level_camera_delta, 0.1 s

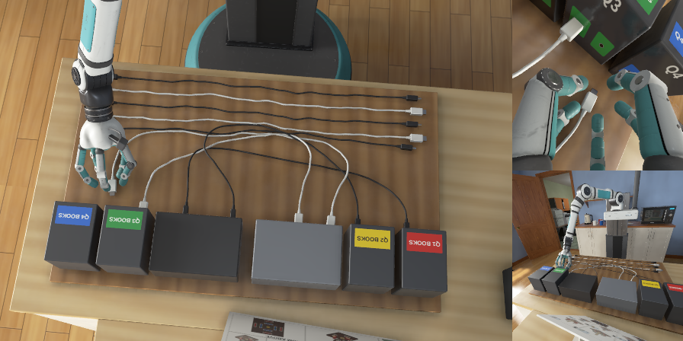R -335 1354 428, 3 69 -72, -96 22 17, 50, tips 0 -33 146, 31 -10 147, 19 26 147, -19 27 147, -31 -10 146. Base. Camera 1412, 0 95 31, 100 0 0

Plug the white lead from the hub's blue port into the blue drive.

R500515495500500500501t500500500i500500500m500501500r500501500l500500500 B500500500
